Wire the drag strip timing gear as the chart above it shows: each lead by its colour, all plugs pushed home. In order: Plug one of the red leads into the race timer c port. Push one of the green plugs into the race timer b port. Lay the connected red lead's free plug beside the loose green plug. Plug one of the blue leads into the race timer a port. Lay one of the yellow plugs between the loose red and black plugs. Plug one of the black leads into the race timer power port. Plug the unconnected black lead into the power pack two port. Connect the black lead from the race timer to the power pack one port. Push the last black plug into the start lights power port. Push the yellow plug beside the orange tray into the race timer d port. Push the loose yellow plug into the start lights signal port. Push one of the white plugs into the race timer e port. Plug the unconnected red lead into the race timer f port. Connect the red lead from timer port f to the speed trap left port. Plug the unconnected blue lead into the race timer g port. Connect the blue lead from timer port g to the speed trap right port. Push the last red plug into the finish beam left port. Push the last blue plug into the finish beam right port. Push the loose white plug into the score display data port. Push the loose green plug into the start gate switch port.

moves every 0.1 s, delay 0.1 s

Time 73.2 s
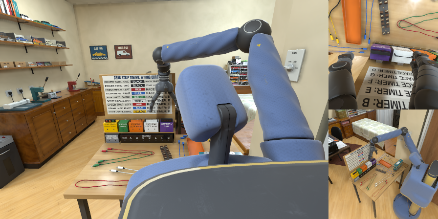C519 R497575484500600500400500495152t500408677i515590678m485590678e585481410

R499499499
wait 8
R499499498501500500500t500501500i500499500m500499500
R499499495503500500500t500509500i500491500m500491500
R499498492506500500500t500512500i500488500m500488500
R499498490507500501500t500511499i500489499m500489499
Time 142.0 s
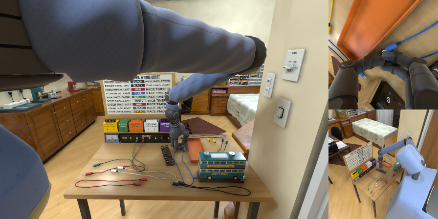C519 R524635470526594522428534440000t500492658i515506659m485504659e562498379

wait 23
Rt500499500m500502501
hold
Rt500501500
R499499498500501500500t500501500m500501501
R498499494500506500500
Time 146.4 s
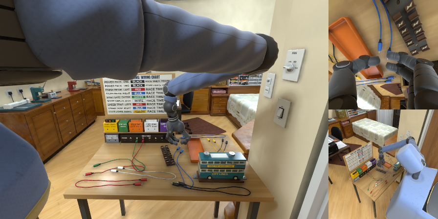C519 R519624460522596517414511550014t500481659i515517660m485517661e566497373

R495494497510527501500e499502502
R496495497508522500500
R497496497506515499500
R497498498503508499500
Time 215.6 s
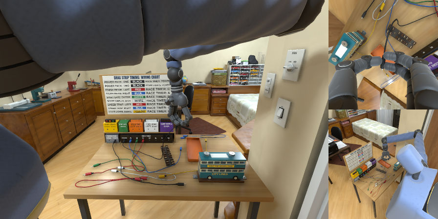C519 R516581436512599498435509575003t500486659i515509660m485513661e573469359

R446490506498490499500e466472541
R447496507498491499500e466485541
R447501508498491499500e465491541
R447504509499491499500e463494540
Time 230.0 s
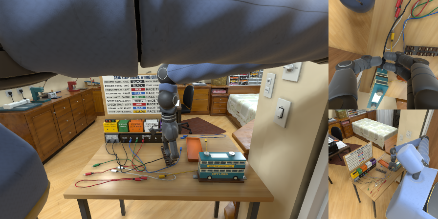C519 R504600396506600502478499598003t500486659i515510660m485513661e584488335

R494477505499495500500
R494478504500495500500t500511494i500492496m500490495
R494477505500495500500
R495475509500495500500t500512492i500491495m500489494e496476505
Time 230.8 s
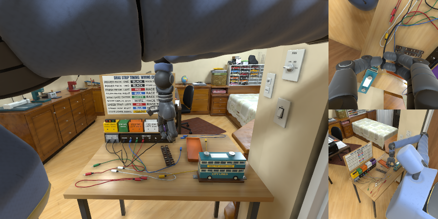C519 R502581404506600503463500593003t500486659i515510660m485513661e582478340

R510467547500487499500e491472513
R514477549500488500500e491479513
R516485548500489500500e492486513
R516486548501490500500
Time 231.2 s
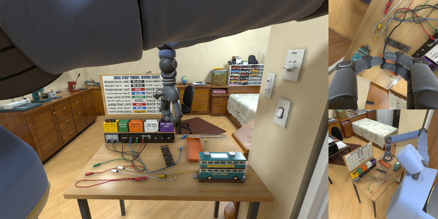C519 R507570424506600503447501585003t500486659i515510660m485513661e578465346

R511488549501489499500
R503490550501487499500
R486496545501486499500e479487534
R470502537501485499500e475487538
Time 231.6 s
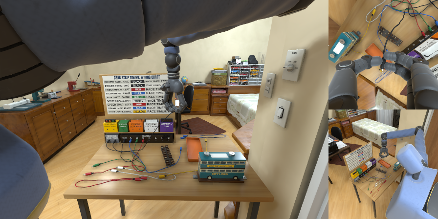C519 R511566445505600503433501574003t500486659i515510660m485513661e572460356

R457506525501486499500e475491537
R450510514501487500500e476495534
R448512506502489500500e476499532
R446513504501490501500e475499532
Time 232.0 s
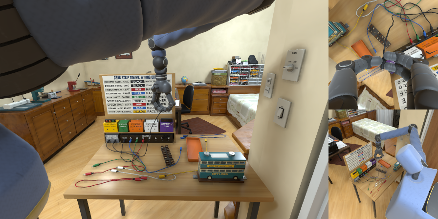C519 R493569456505600504419501559003t500486659i515510660m485513661e561454373

R446513503501490501500e473500532
R447512504501490501500e472501531
R447512504500490501500e471504531
R446512505500489501500e469508532
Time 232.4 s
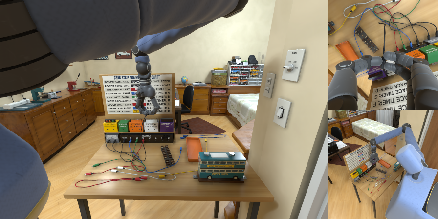C519 R471575459504600506412501547003t500486659i515510660m485513661e549453388

R447512505501489500500e469511531
R447510505501490500500e468510530
R447509505500489501500e464506529
R447508507500489501500e462505528
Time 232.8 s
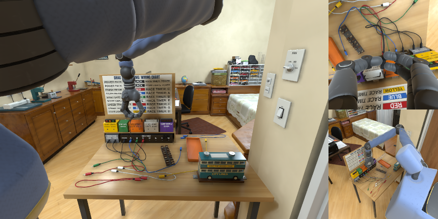C519 R446581462503600506405501530003t500486659i515510660m485513661e530455406

R448507508501489501500e463505525
R447507507501489501500e459506525
R448509508501489500500e458507524
R449512507501489500500e460510522
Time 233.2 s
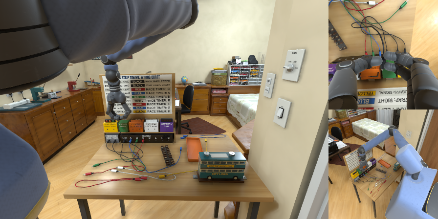C519 R426584466502600507401501516003t500486659i515510660m485513661e516456415

R452520507500490501500e460515521
R458527506500491501500
R464535505501492500500
R469539504501493500500
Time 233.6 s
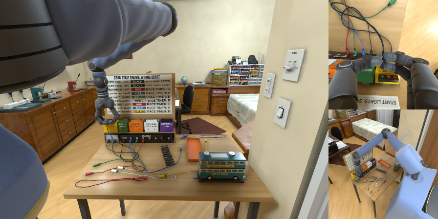C519 R407595470501600506400501501003t500486659i515510660m485513661e498461425

R476535502501495501500e477525511
R484526501501497501500
R491513500501498501500
R496504499
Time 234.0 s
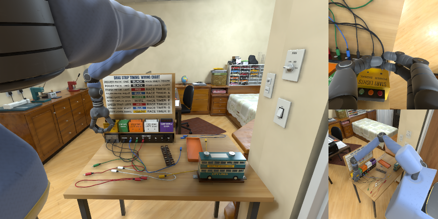C519 R398609472500600507400501495003t500486659i515510660m485513661e487470430

R499499499
hold
hold
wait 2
R499500503500501500500t500514491i500490494m500487493
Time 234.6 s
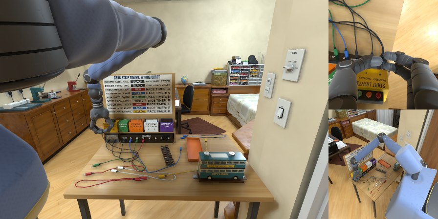C519 R397609472500600507400500494003t500486659i515510660m485513661e487472430

R500502508501502500500t500515490i500489493m500486492
R500503510501502499500
R500503510500502499500
R500502509500502500500
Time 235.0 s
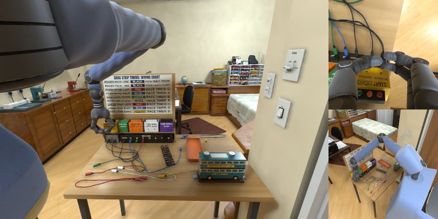C519 R397610476501600508400501497003t500486659i515510660m485513661e485473431

R500501508
R500499507
R499499505
R499499503
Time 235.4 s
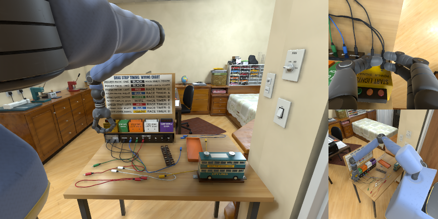C519 R398611479500600507400501498002t500486659i515510660m485513661e485474431

hold
R499498502
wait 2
R499497503
R499497505
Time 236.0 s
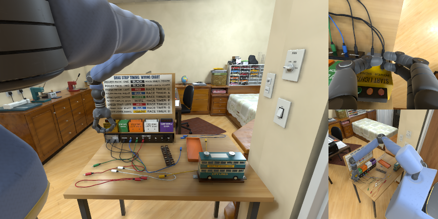C519 R398611479500600507400501498002t500486659i515510660m485513661e484474431

R499496506
R499496507e495498501
R499496509
R499497508
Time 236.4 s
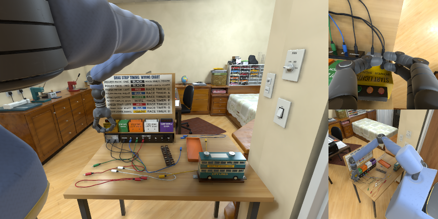C519 R398611480500600507400501498002t500486659i515509660m485513661e483474431

hold
hold
hold
R499497503
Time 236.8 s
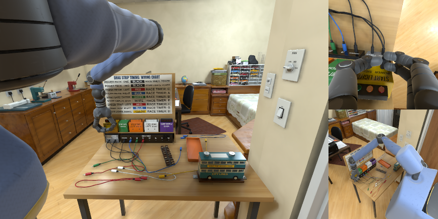C519 R398611481500600507400501498002t500486659i515510660m485513661e483474431

R499498500t500515490
R499498499t500510493i500494496m500491495
R499498498t500499497i500504499m500501498
Rt500492499i500511500m500507499
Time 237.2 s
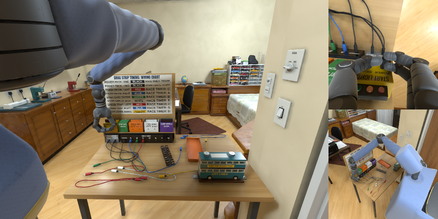C519 R398611481500600507400501498002t500486659i515510660m485513661e483474431

R499498498t500491500i500512501m500509500
Rt500492501
Rt500497501i500504501m500503501
Ri500501500m500501500
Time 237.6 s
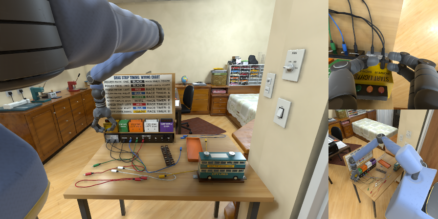C519 R398611481500600508400501498021t500477659i515521660m485521660e484474431

hold
R499497498
R499490493
R500482487t500505500i500496500m500496500
R502481477i500495500m500495500
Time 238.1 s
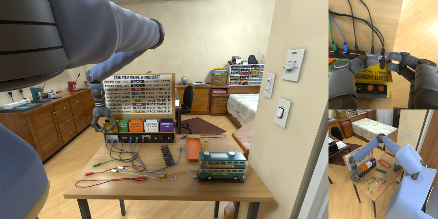C519 R398609479500600508400500498021t500478659i515521660m485521660e484473431

R506484468500499500500t500505500i500495500m500495500e516489494
R518488466499495500500t500504500i500495500m500495500
R533492471499491500500i500495500m500495500
R546496482499489500500t500503500i500495500m500495500
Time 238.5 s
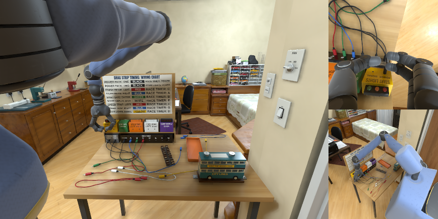C519 R403603467500600508400500493009t500484659i515515660m485515660e492467428

R552498493498488499500t500504500i500495500m500495500e545494482
R555499497498487499500t500504500i500495500m500495500e541493481
R553498498499486500500t500504500i500495500m500495500e541495479
R553499498499487500500t500504500e543498477
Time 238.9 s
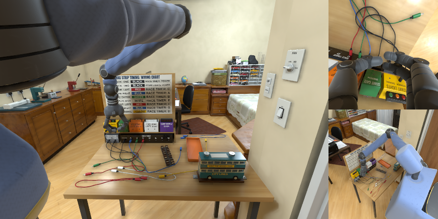C519 R429603463498600506404500472000t500488659i515509660m485509660e516463417

R554499498499487499500t500501499i500498499m500498499e543503476
R555498498499487499500t500506496i500495497m500495497e547513473
R555498498499487499500t500510493i500491495m500491495e545514472
R554499498499487499500t500513492i500489494m500489494e540509472
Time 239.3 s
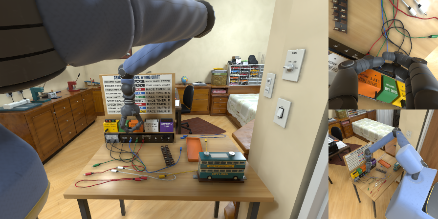C519 R450603462498600505410500456000t500492657i515505659m485506659e530465408

R552498499500487499500t500510494i500491496e537514472
R553498498500487499500t500504498i500497499m500497499e537515470
R555499498499487499500t500500501i500501500m500501500e534508470
R554499498499487499500t500498501i500503501m500503501e528506473
